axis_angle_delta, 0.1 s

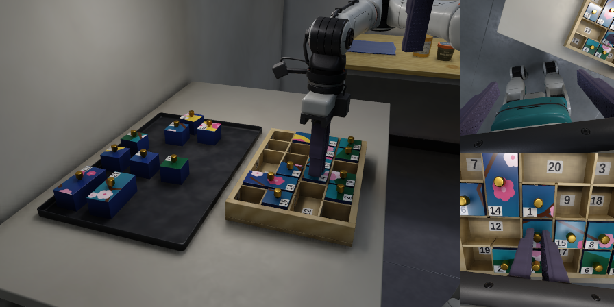R 315 -331 64, -1 0 -100, -60 -80 0, 13. L 301 -53 362, 0 0 -100, 0 -100 0, 128. Base. Camera 614 337 484, -16 -86 -48, -98 18 -1

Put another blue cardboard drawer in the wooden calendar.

right gripper: 3.2
left position: 0.0 0.0 0.0
